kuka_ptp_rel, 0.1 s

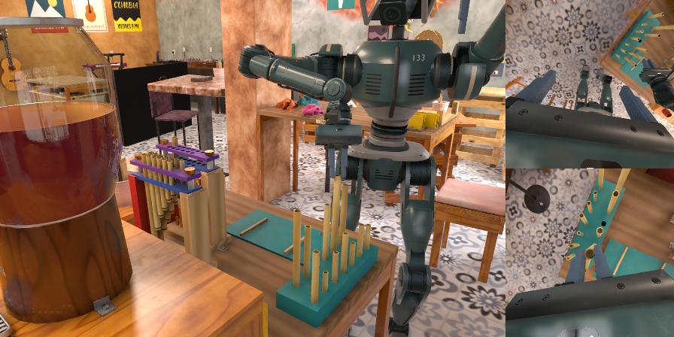R joints 103 40 -109 110 -105 65 62, 503 -135 272, 38 8 -92, 21 -98 0, 16. L joints 142 15 -124 54 -41 108 -149, 492 162 612, 0 0 -100, 0 -100 0, 110. Torso joints 425. Base. Camera 1423 -69 615, -90 -28 -34, -29 96 -2

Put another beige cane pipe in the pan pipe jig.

R: PTP_REL {A1 0.39, A2 0.13, A3 0.28, A4 0.09, A5 0.51, A6 0.37, A7 -0.25}
R: GRIP(12.1)
